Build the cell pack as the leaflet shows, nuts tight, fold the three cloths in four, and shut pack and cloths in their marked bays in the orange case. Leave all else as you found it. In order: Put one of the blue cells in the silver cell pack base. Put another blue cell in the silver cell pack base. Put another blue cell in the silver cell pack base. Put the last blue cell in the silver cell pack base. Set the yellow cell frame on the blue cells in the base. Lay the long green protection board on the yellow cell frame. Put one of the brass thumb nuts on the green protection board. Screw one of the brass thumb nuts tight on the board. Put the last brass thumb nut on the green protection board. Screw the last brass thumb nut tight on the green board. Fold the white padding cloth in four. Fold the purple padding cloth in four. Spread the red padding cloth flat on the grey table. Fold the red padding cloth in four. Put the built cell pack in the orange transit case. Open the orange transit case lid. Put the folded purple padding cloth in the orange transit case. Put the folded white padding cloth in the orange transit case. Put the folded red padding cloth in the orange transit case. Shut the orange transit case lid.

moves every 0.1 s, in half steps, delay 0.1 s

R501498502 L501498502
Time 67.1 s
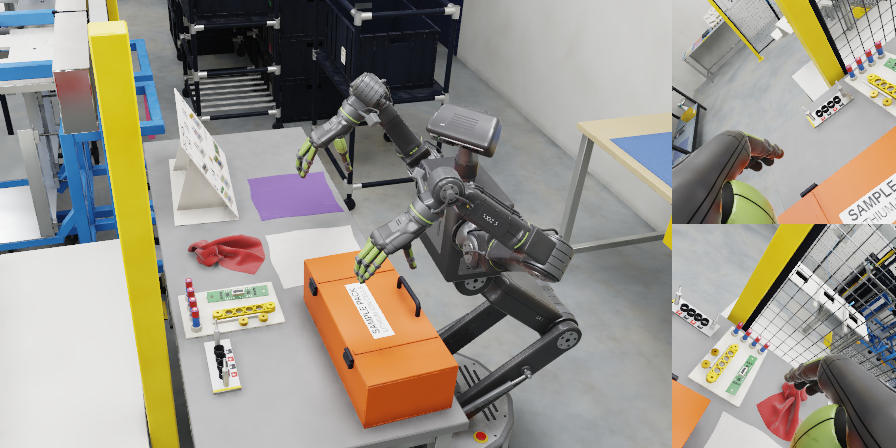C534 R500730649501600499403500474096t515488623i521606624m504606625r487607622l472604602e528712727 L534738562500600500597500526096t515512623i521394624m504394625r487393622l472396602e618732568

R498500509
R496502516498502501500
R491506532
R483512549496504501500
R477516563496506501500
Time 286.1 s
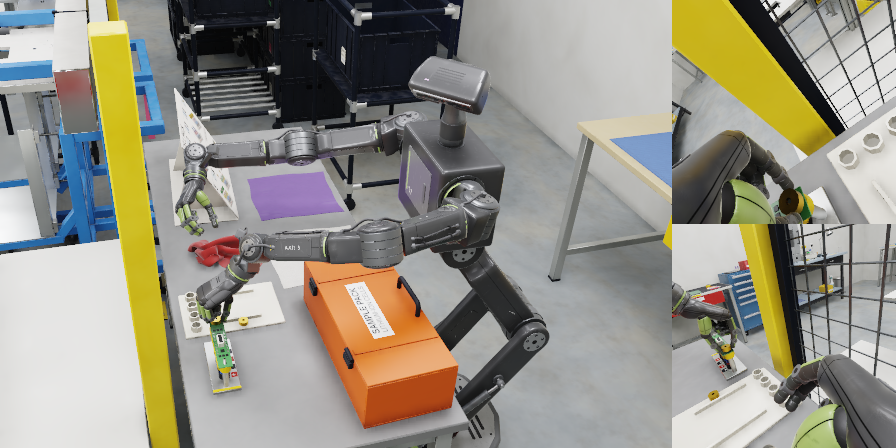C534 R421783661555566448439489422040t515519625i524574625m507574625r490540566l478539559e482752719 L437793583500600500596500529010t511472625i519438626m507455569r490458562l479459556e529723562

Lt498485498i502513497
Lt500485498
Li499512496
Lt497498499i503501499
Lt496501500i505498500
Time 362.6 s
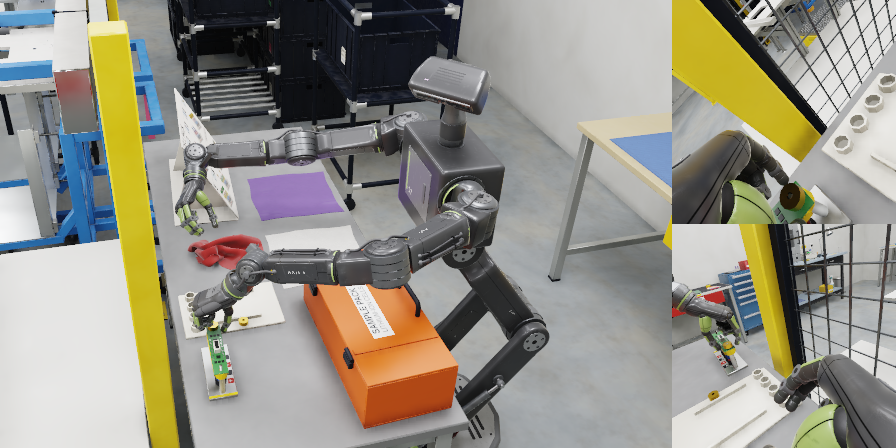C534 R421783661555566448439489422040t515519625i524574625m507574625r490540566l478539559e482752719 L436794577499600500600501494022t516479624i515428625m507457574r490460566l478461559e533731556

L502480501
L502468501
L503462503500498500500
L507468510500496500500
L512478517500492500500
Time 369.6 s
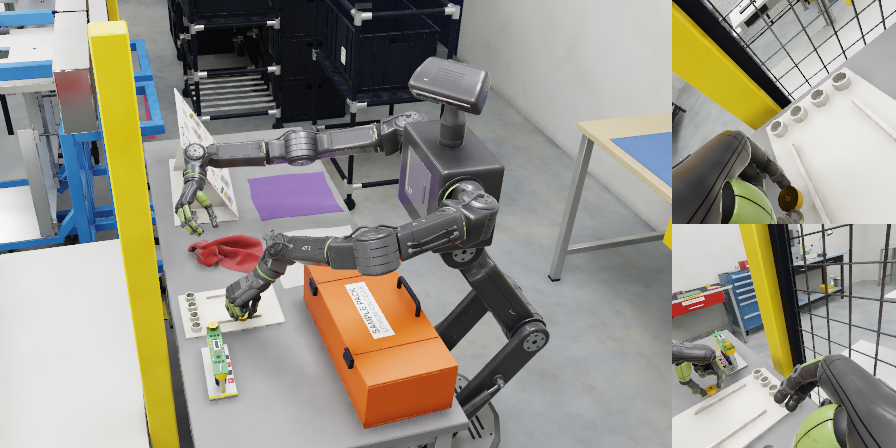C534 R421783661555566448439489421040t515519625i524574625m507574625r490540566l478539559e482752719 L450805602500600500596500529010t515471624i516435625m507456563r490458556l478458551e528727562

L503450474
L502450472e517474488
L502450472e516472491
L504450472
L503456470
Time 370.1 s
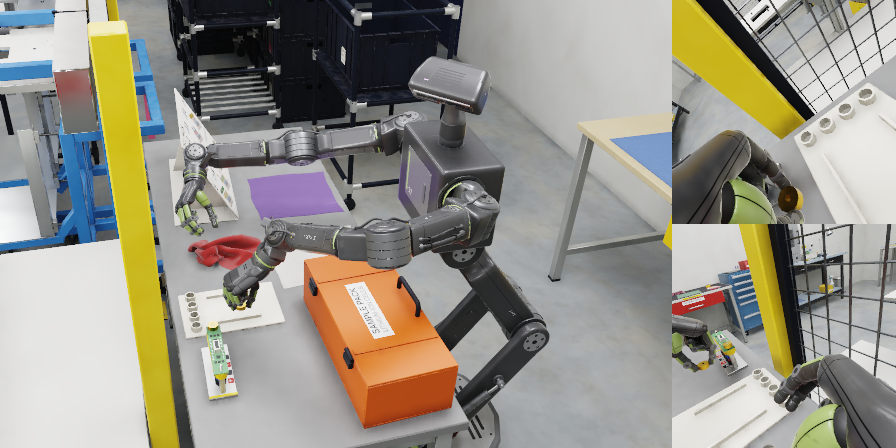C534 R421783661555566448439489422040t515519625i524574625m507574625r490540566l478539559e482752719 L451792596500600500596500529010t515471624i515435625m507455563r490457555l478458551e534720558

L502462464
L498474459498500501500
L496488451
L494498447
L496500445
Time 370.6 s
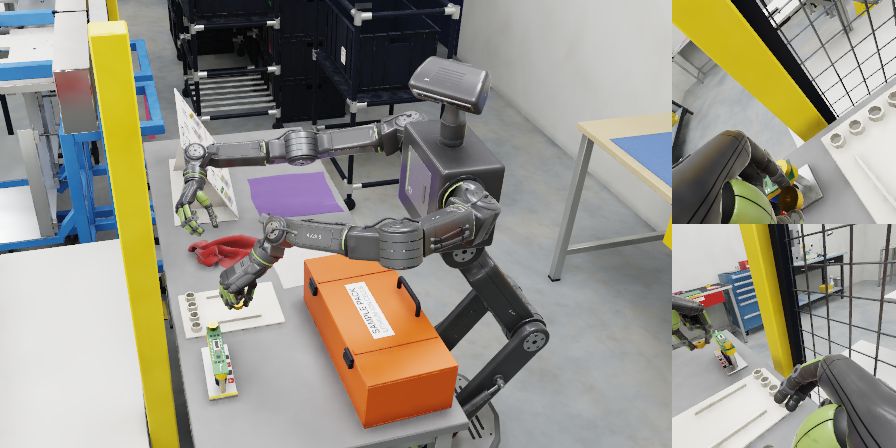C534 R421783661555566448439489422040t515519625i524574625m507574625r490540566l478539559e482752719 L450784585500600500596500529010t515471624i515435625m507455563r490457555l478458551e539718554

L496498445
L496496447e506502494
L496498447
L494496447
L494498447
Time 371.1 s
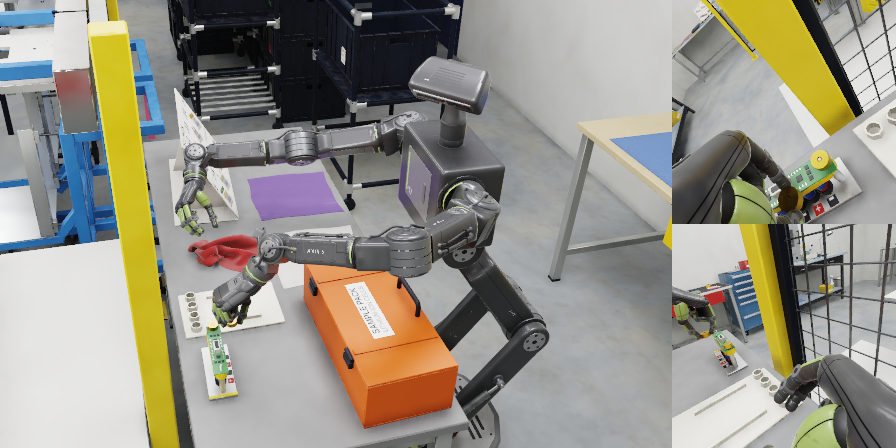C534 R421783661555566448439489421040t515519625i524574625m507574625r490540566l478539559e482752719 L448784570500600500596500528010t515471624i515435625m507455563r490457555l478458551e543720551

L494498447
L496500447
L496498447
L495502449
L496510451498498501500
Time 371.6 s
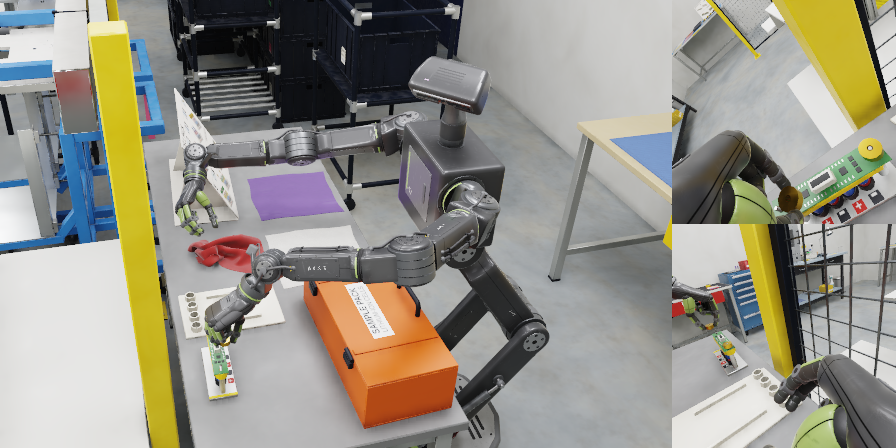C534 R421783661555566448439489422040t515519625i524574625m507574625r490540566l478539559e482752719 L446784554500600500596500528010t515471624i515435625m507455563r490457555l478458551e545723549

L496514459
L496512474
L498506488
hold
hold
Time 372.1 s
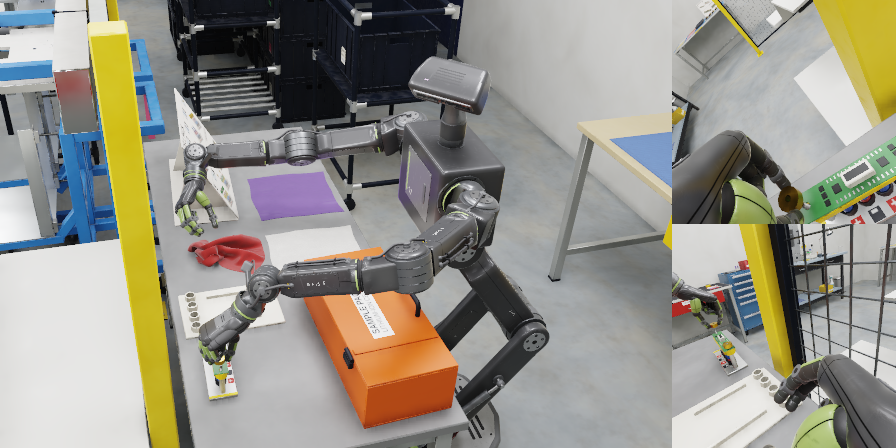C534 R421783661555566448439489421040t515519625i524574625m507574625r490540566l478539559e482752719 L444788545500600500596500529010t515471624i515435625m507455563r490457555l478458551e544727549

hold
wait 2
L501496504
Le494494506
hold
hold
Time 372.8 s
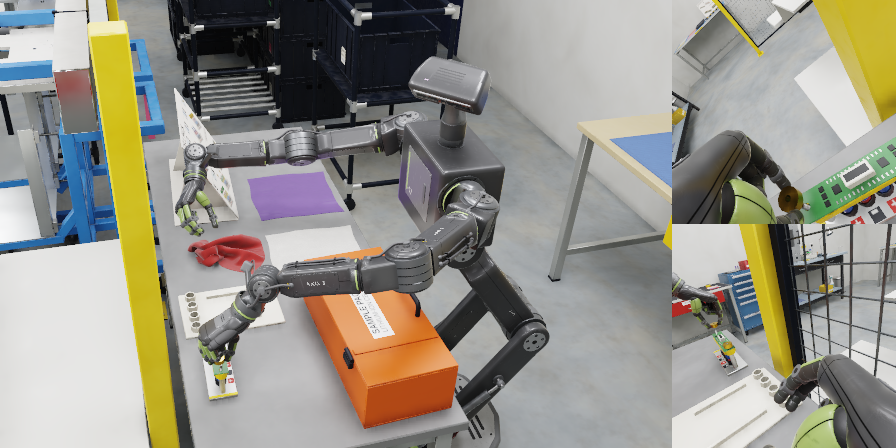C534 R421783661555566448439489421040t515519625i524574625m507574625r490540566l478539559e482752719 L444788545500600500596500529010t515471624i515435625m507455563r490457555l478458551e544726549

hold
L503498503
L505500503
L505504503
L506504505
L504502505
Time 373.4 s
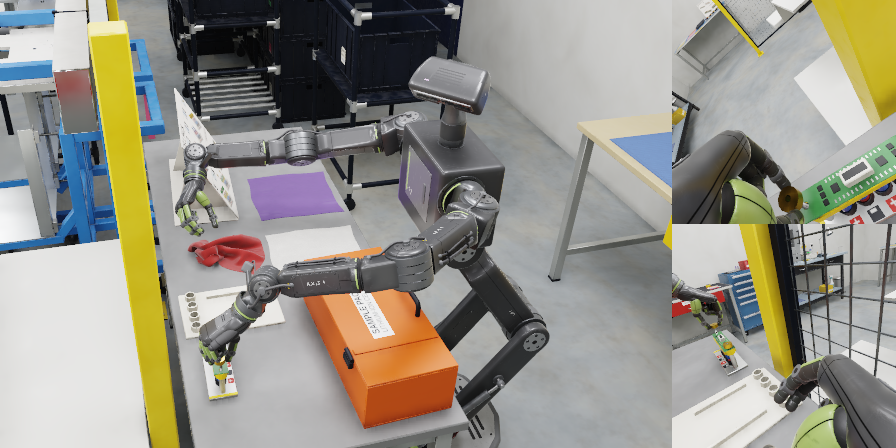C534 R421783661555566448439489421040t515519625i524574625m507574625r490540566l478539559e482752719 L445789545500600500596500529010t515471624i515435625m507455563r490457555l478458551e544726549

L503502503
hold
hold
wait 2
L502498501
L502500501
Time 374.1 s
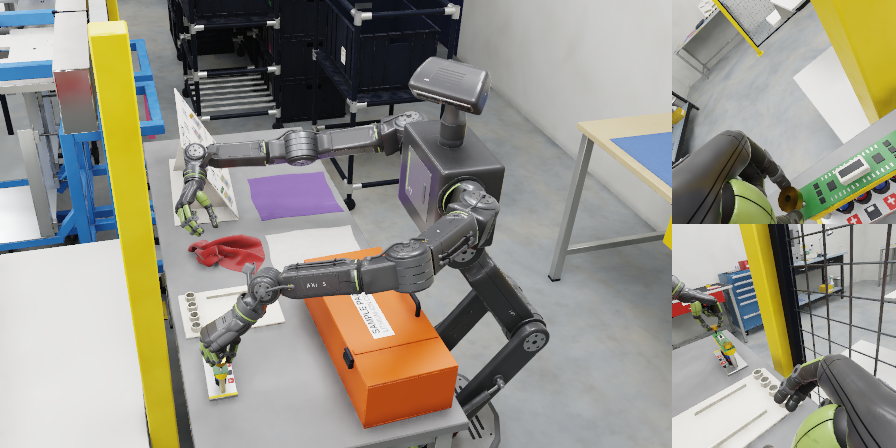C534 R421783661555566448439489421040t515519625i524574625m507574625r490540566l478539559e482752719 L445790546500600500596500529010t515471624i515435625m507455563r490457555l478458551e544727549

Lt499493499
L501502502
hold
L503502503t500493498i501506498
L503502503t501496499i501503499m499500501r500501502l501501501
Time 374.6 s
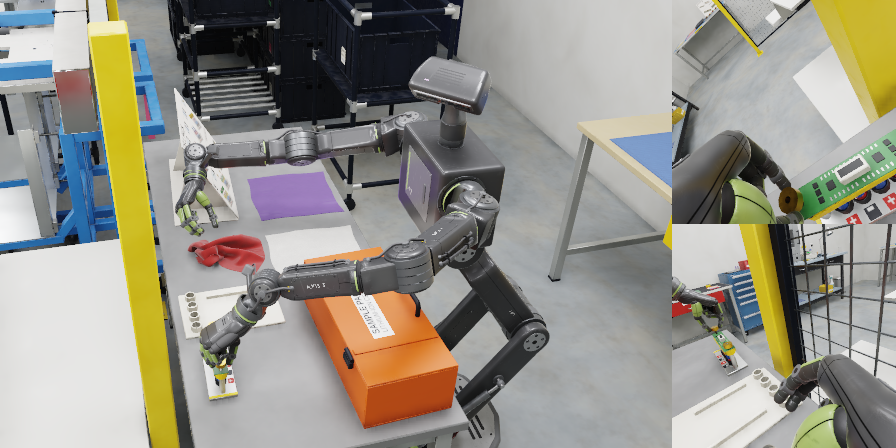C534 R421783661555566448439489422040t515519625i524574625m507574625r490540566l478539559e482752719 L445791545500600500596500529011t514471624i515436625m507455563r490457555l478458551e544727549

L502502501m499500503r500501503l501501503
L502500501r500501503l501501503
L502500501t500496499m500501503r500501503
L502502501
L502502501
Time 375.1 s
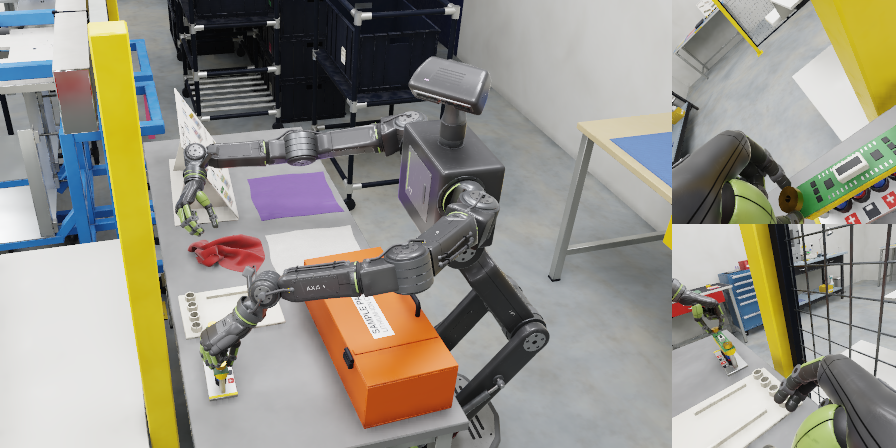C534 R421783661555566448439489421040t515519625i524574625m507574625r490540566l478539559e482752719 L445792545500600500596500529011t515471624i516435625m506456566r490458559l479459554e544728549

L501500504
L501500504m500500501l500501501
L502502501
L502502501
L502496501
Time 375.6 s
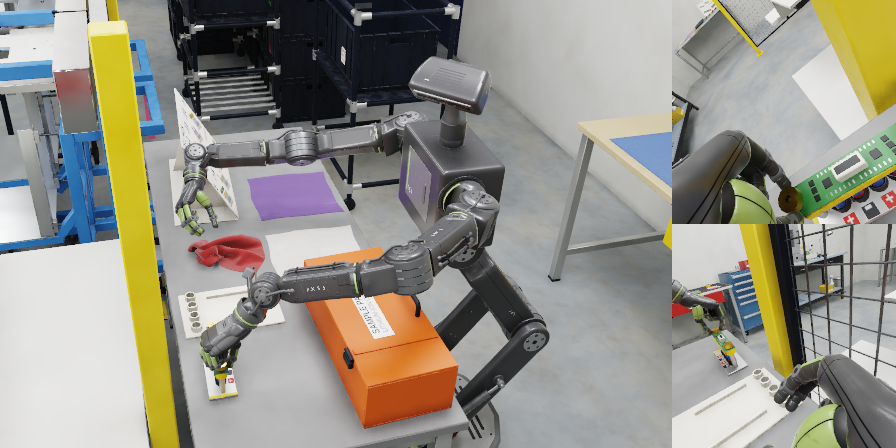C534 R421783661555566448439489422040t515519625i524574625m507574625r490540566l478539559e482752719 L445793546500600500596500529010t514472624i516435625m506457568r490459560l479460555e543728549

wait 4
Lt502495499
Lt501494499i501505499m500500501r500500501l500500501
Lt500503500i500497500m500500502r500500502l500500502
Lt499505500i500495500m500500503r500500503
Lt500505500m500500503l500500502
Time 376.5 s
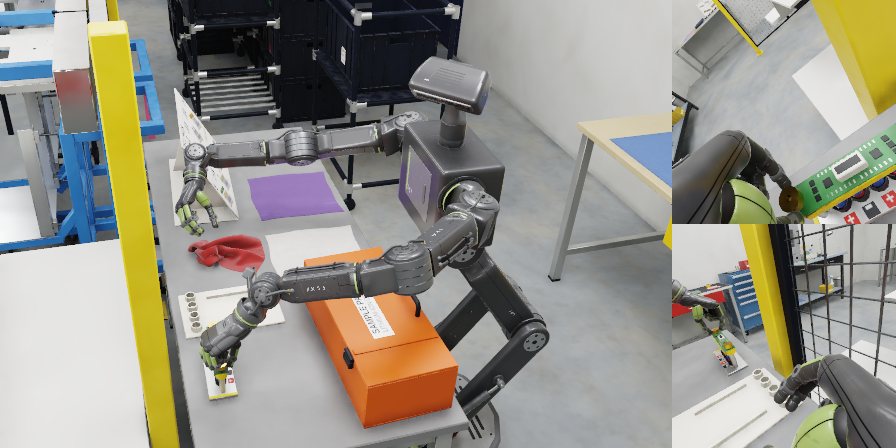C534 R421783661555566448439489421040t515519625i524574625m507574625r490540566l478539559e482752719 L445793545500600500596500529012t515473624i516434625m506457569r490459562l478460556e544728549

Li499497500m500500503r500500502l500500502
Lt502501500r500500502
Li499500500m500500502l501500502
Lt501496500i500504500r500500502
Lt500492499i500508499m500499502
Lt500488498i501512498
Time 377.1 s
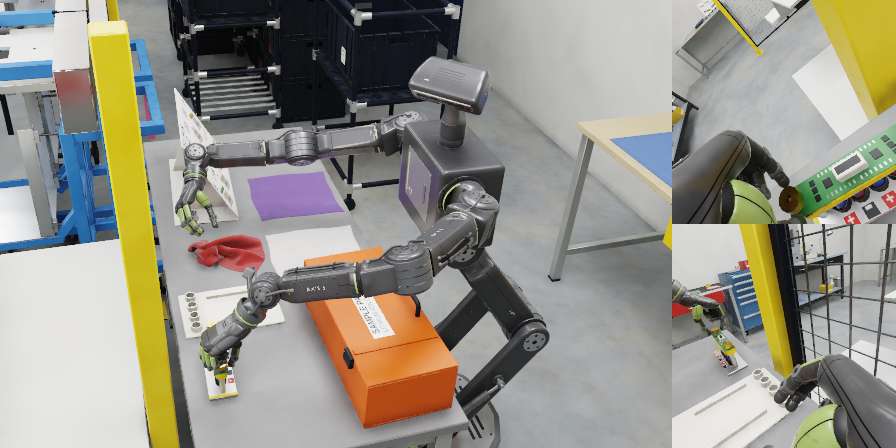C534 R421783661555566448439489421040t515519625i524574625m507574625r490540566l478539559e482752719 L445793545500600500596500529015t516475624i515432625m506457573r490459565l479460559e544728549

Lt498490498i501510498
Ll500500501
Lt497491498i503508498r500500501
Lt496491498i504509498
Lt495490498i505509498
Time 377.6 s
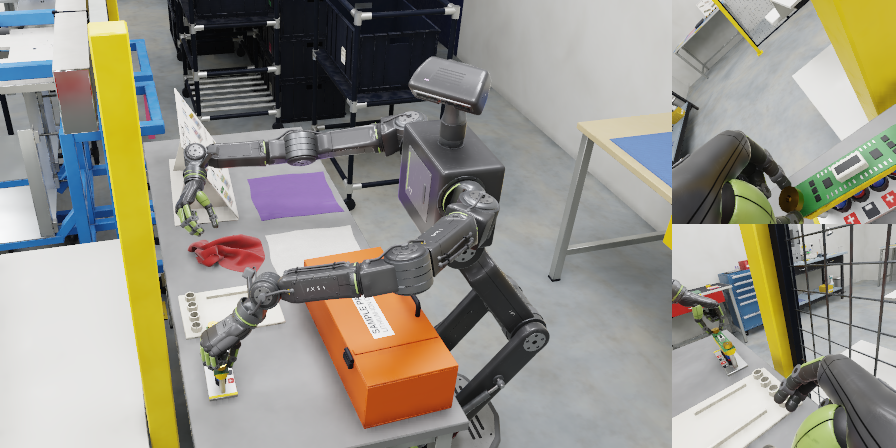C534 R421783661555566448439489422040t515519625i524574625m507574625r490540566l478539559e482752719 L445793545500600500596500529010t514471624i516436625m506456574r490459566l479460560e544728549

Lt495489499i505510498m500500501
Lt496488499i505511498
Lt498488499i504512498
Lt499488498
Lt496498500i503503500
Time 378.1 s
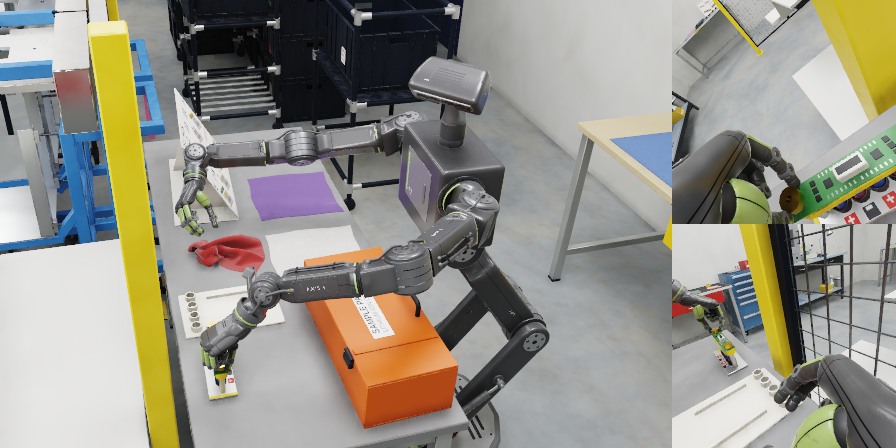C534 R421783661555566448439489421040t515519625i524574625m507574625r490540566l478539559e482752719 L445792545500600500596500529003t503466624i527440626m506456575r490459567l479460560e544728549

Lt496501500i504500499
Lt495503500i504498499
Lt499505500i501496499
Lt505508500i494493500
Lt513509500i487492500
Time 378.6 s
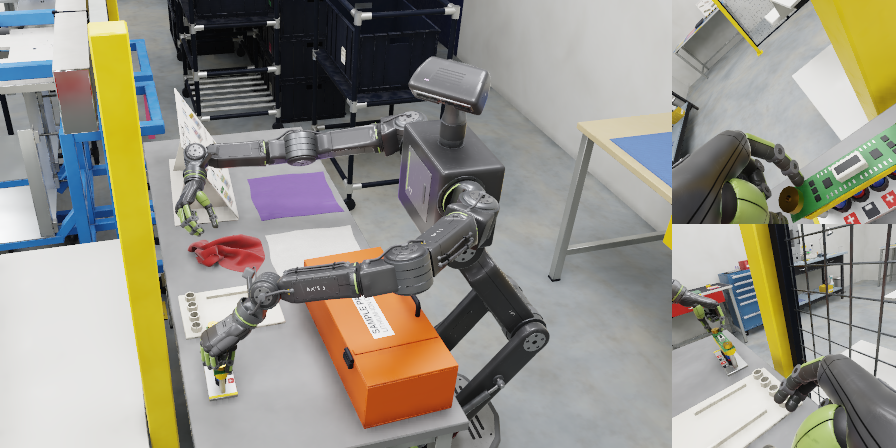C534 R421783661555566448439489421040t515519625i524574625m507574625r490540566l478539559e482752719 L445793545500600500596500529006t498468624i531438625m506456575r490459567l479460560e543728549

Lt516507500i485494500
Lt512502500i489499500
Lt506495499i495505499
Lt502490499i500510499
Lt501489498i502511498
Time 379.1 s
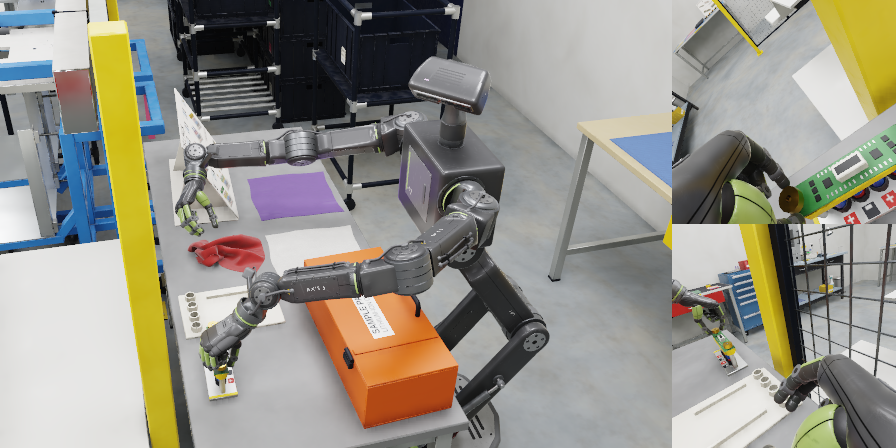C534 R421783661555566448439489421040t515519625i524574625m507574625r490540566l478539559e482752719 L445793545500600500596500529012t515473624i515434624m506456575r490459567l479460560e544728549

Lt498491498
Lt497492498i502508498
Lt496491498i503509498
Lt496490498i505509498
Lt495489498i505510497
Lt495488498i505511497
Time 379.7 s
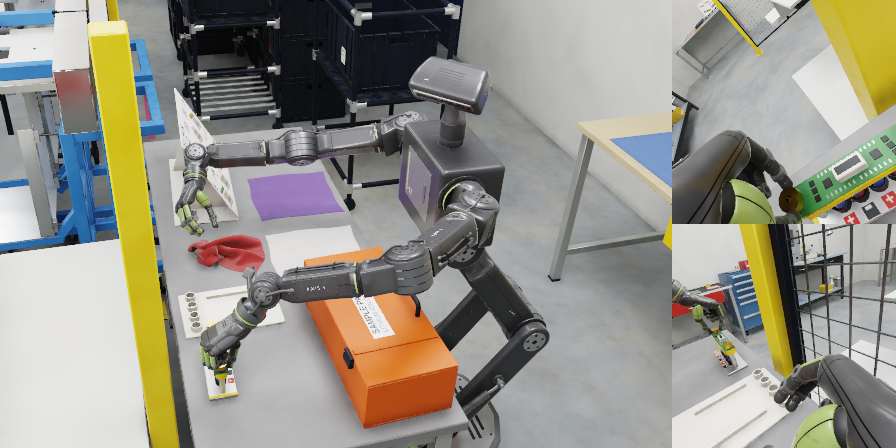C534 R421783661555566448439489422040t515519625i524574625m507574625r490540566l478539559e482752719 L445793546500600500596500529009t512471624i519436625m506456575r490459567l479460560e543728549

Lt496488499i503511498
Lt498488499i502512498
Lt500489499
Lt496500500i504502500
Lt495503500i505499499
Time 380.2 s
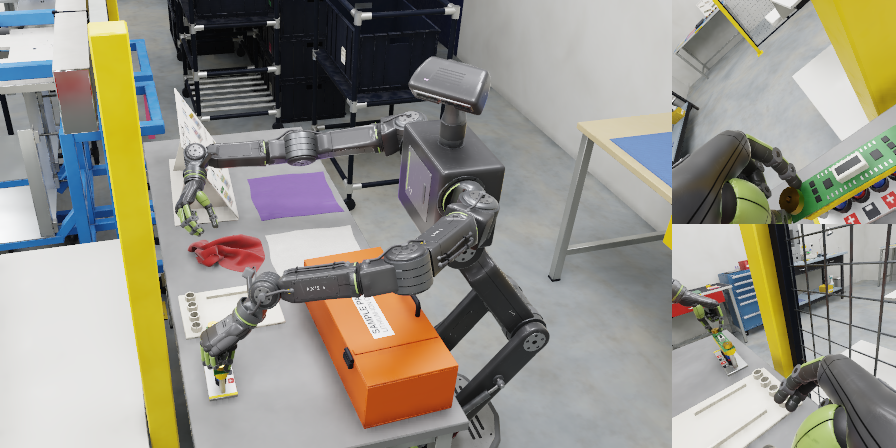C534 R421783661555566448439489421040t515519625i524574625m507574625r490540566l478539559e482752719 L445792545500600500596500529001t502464624i528441626m506456575r490459567l479460560e543728549

Lt496504500i503497499
Lt502507500i497494500
Lt511509500i490491500
Lt516508500i485492500
Lt514504500i487497500
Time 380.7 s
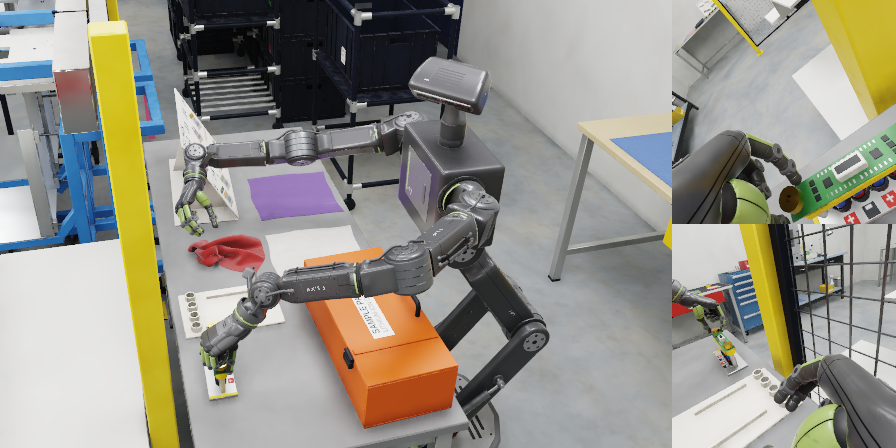C534 R421783661555566448439489421040t515519625i524574625m507574625r490540566l478539559e482752719 L445793545500600500596500529010t502471625i527435625m506456575r490459567l479460560e544728549

Lt508498499i493503499
Lt504492499i499509499
Lt501489498i501511498
Lt498491498i501509498
hold
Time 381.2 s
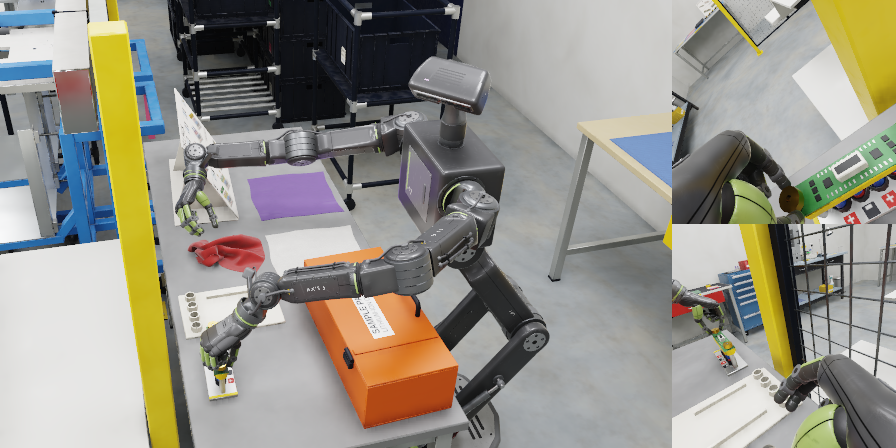C534 R421783661555566448439489422040t515519625i524574625m507574625r490540566l478539559e482752719 L445793545500600500596500529010t515471624i515436625m506456575r490459567l479460560e544728549

Lt497491498i503508498
L502498501t496491498i504509498
Lt495490498i506509498
Lt495489499i505510498
Lt496488499i505511498
Lt497487499i503512498
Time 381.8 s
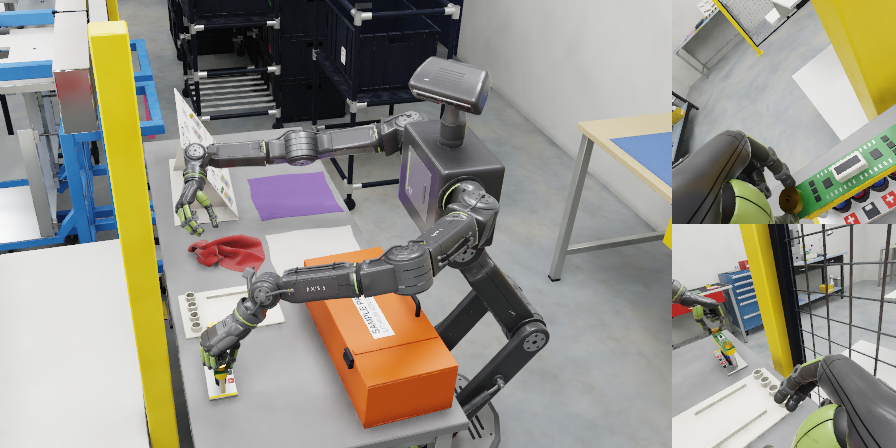C534 R421783661555566448439489422040t515519625i524574625m507574625r490540566l478539559e482752719 L445793545500600500596500529008t509469624i522437625m506456575r490459567l479460560e543728549

hold
Lt496498500i503502500
Lt495502500i504499500
Lt495503500
Lt500505499i500496499
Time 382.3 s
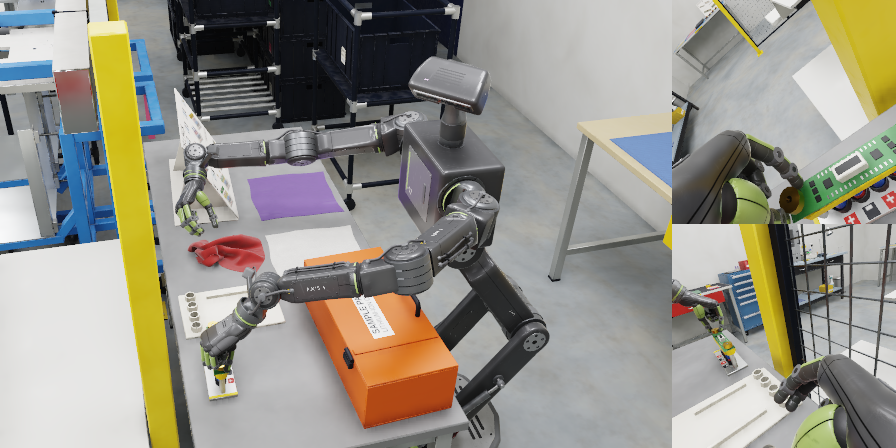C534 R421783661555566448439489422040t515519625i524574625m507574625r490540566l478539559e482752719 L445793545500600500596500529002t500465625i530440626m506456575r490459567l479460560e543728549

Lt507508499i492492499
Lt514509500i486491500
Lt515507500i485494500
Lt511501500i491500500
Lt506494499i497507499
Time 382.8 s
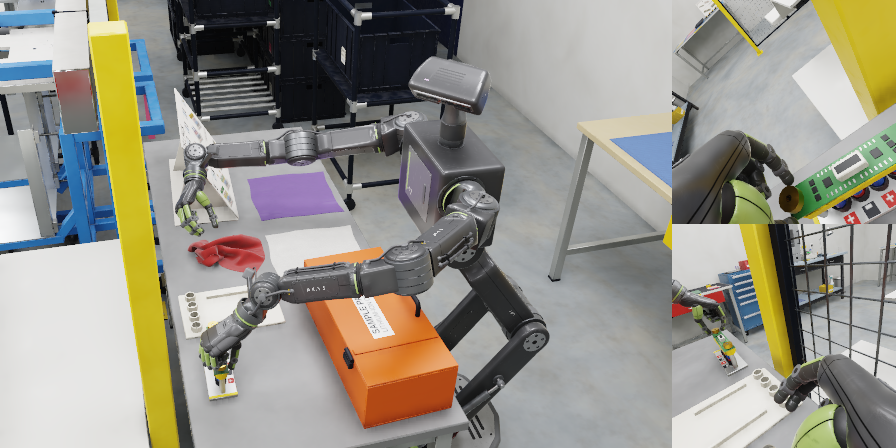C534 R421783661555566448439489421040t515519625i524574625m507574625r490540566l478539559e482752719 L445793545500600500596500529016t511475624i519431625m506456575r490459567l479460560e544728549

Lt502489498i501511498
Lt498490498i501511498
hold
Lt497492498i502508498
Lt496491499i504508498
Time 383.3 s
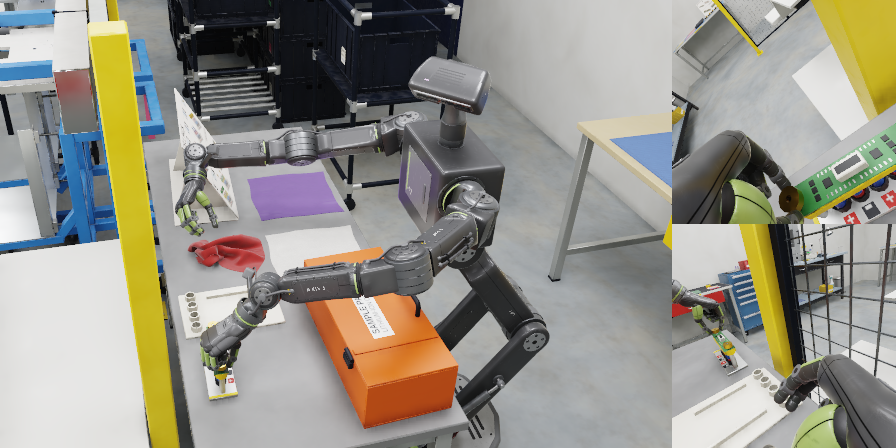C534 R421783661555566448439489422040t515519625i524574625m507574625r490540566l478539559e482752719 L445793545500600500596500529010t515471624i515436625m506456575r490459567l479460560e544728549

Lt495490499i505509498
Lt495489499i505510498
Lt496488498i505511497
Lt497488498i504511497
Lt498488498i502511497
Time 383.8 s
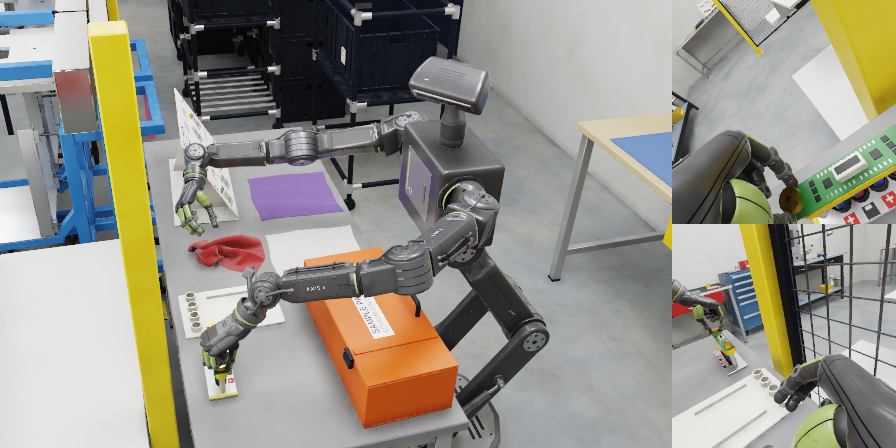C534 R421783661555566448439489422040t515519625i524574625m507574625r490540566l478539559e482752719 L445793546500600500596500529005t506468624i525438625m506456575r490459567l479460560e543728549

Lt495497500i503503500
Lt495500500i503501500
Lt494502500i504499500
Lt498504500i502497500
L503498503t504507500i496493500
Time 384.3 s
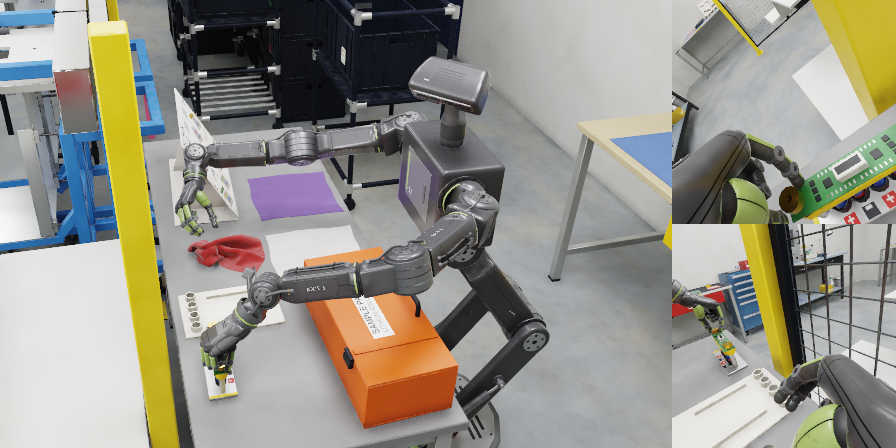C534 R421783661555566448439489421040t515519625i524574625m507574625r490540566l478539559e482752719 L445793545500600500596500529003t498466624i532440625m506456575r490459567l479460560e543728549

Lt512509500i488491500
Lt516508500i484493500
Lt513503500i488498500
Lt507497499i494504499
Lt503491498i500509498
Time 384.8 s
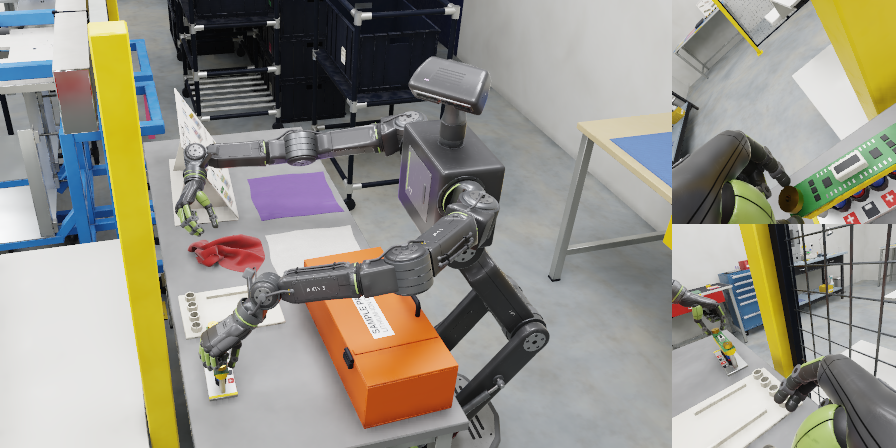C534 R421783661555566448439489421040t515519625i524574625m507574625r490540566l478539559e482752719 L445793545500600500596500529016t515475625i516431625m506456575r490459567l479460560e544728549

Lt501489498i501511498
Lt498491499i501509499
Li502508499
Lt496491498i503509498
Lt496490498i505509498
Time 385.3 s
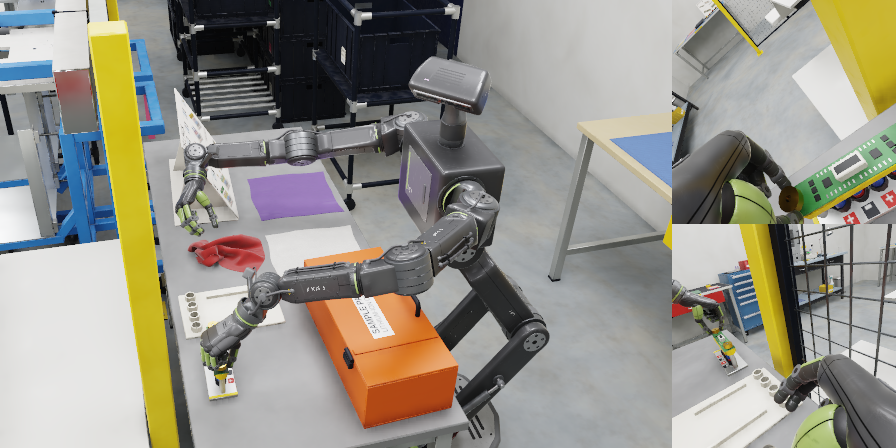C534 R421783661555566448439489422040t515519625i524574625m507574625r490540566l478539559e482752719 L445793546500600500596500529010t514471625i516436625m506456575r490459567l479460560e544728549

Lt495489498i505510497
Lt495488498i505511497
Lt497488498i504511497
Lt498488499i502511498
Lt500489499i500511498
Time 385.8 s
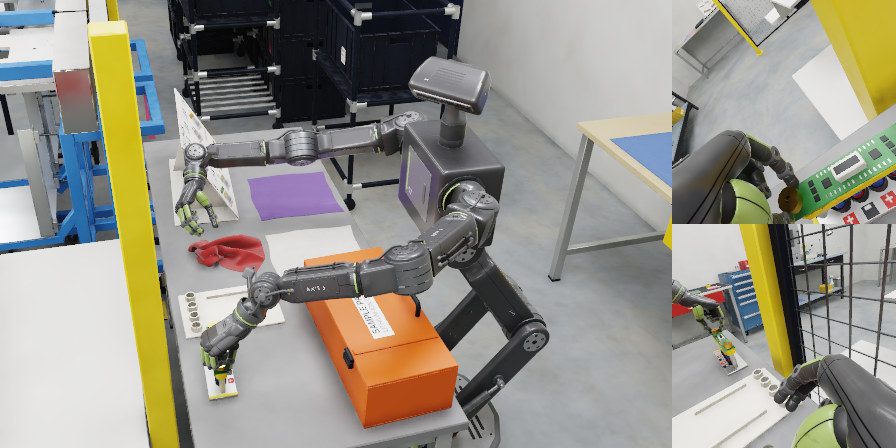C534 R421783661555566448439489422040t515519625i524574625m507574625r490540566l478539559e482752719 L445793546500600500596500529004t504467624i526439625m506456575r490459567l479460560e543728549

Lt496499500i503502500
Lt495502500i505499500
Lt495503500i504497500
Lt501506500i499494500
Lt509508500i491492500
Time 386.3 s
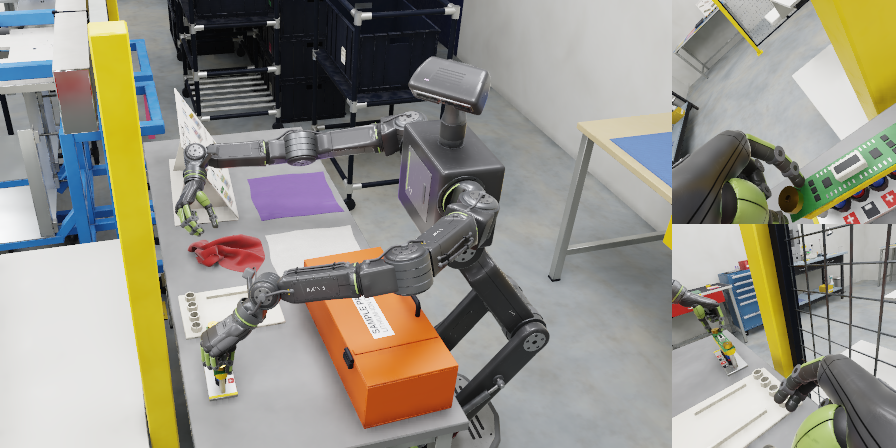C534 R421783661555566448439489421040t515519625i524574625m507574625r490540566l478539559e482752719 L445793545500600500596500529005t498467625i532439625m506456575r490459567l479460560e543728549

Lt515508500i485492500
Lt515506499i486495499
Lt510500499i492501499
Lt504493499i498508499
Lt501489498i501511498
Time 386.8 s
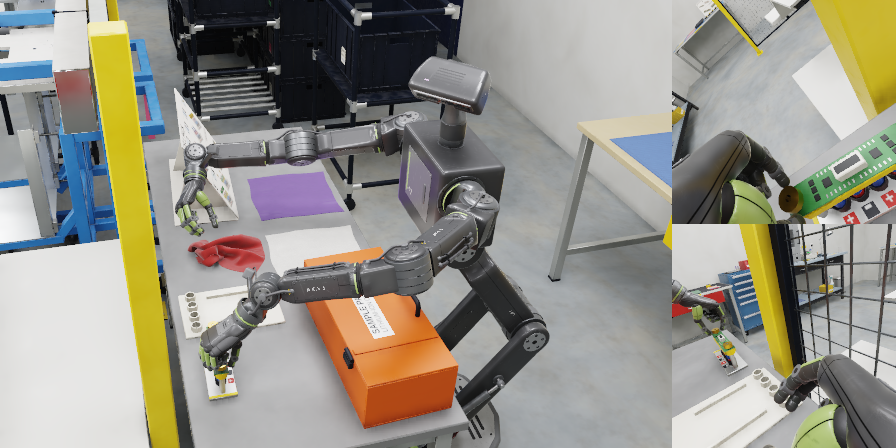C534 R421783661555566448439489421040t515519625i524574625m507574625r490540566l478539559e482752719 L445793545500600500596500529015t516474624i515432625m506456575r490459567l479460560e544728549

Lt498490498i501510498
hold
Lt497491498i503508498
Lt496491498i504509498
Lt495490499i505509498
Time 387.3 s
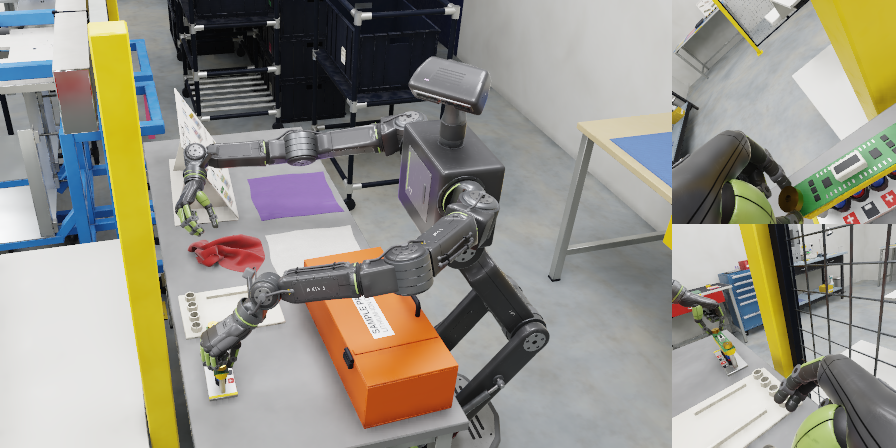C534 R421783661555566448439489422040t515519625i524574625m507574625r490540566l478539559e482752719 L445793546500600500596500529010t514471624i517436625m506456575r490459567l479460560e544728549

Lt495489499i505510498
Lt496488499i505511498
Lt497488499i503511498
Lt499488498i501511497
Lt496498500i503503500
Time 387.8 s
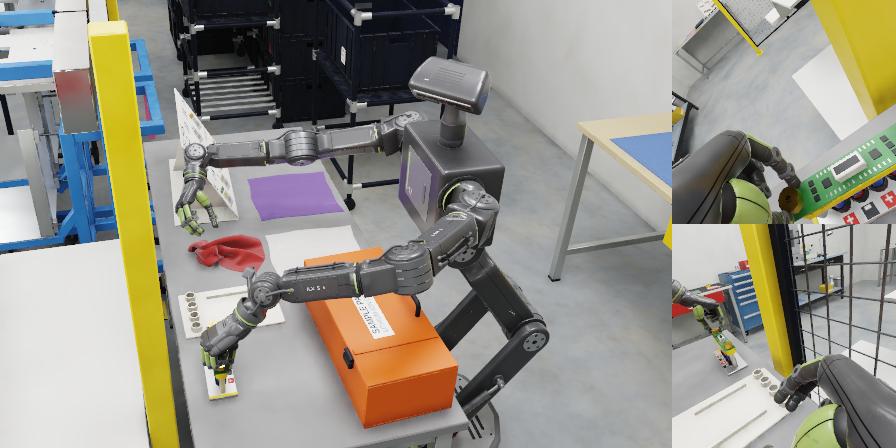C534 R421783661555566448439489422040t515519625i524574625m507574625r490540566l478539559e482752719 L445793546500600500596500529003t504466625i527440625m506456575r490459567l479460560e543728549

Lt495501500i504500500
Lt494502500i504498500
Lt499504500i501496500
Lt506507500i494493500
Lt513509500i487492500
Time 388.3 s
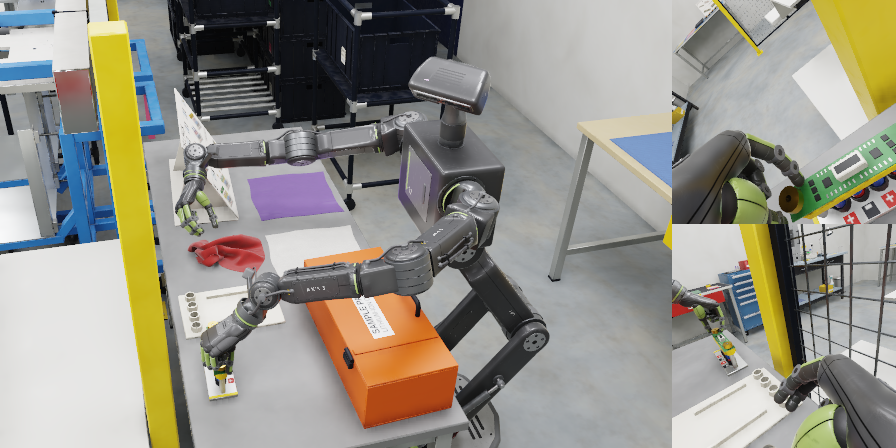C534 R421783661555566448439489421040t515519625i524574625m507574625r490540566l478539559e482752719 L445793545500600500596500529005t498468625i531438625m506456575r490459567l479460560e544728549

Lt516508499i485494499
Lt512502499i490498499
L501498502t506496499i495505499
Lt502490499i500510499
Lt501489499i501511499
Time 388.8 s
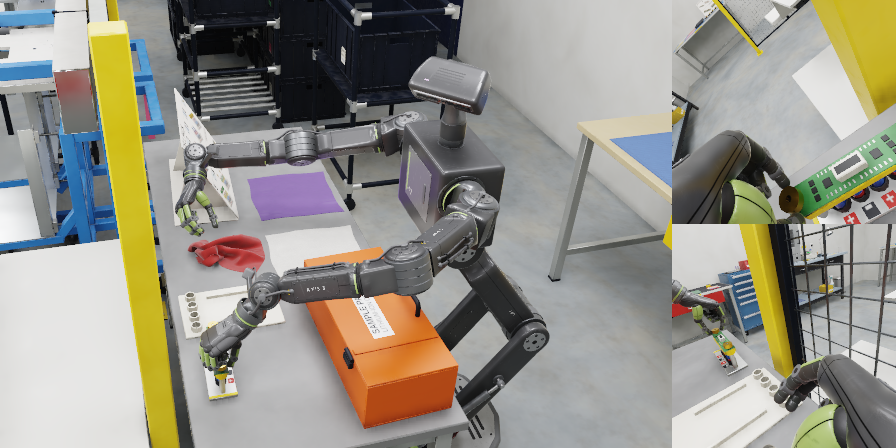C534 R421783661555566448439489421040t515519625i524574625m507574625r490540566l478539559e482752719 L445793545500600500596500529013t516473624i515434624m506456575r490459567l479460560e543728549

Lt498491498
Lt497491498i502508498
Lt496491498i503508498
Lt496490498i505509497
Lt496489498i506509497
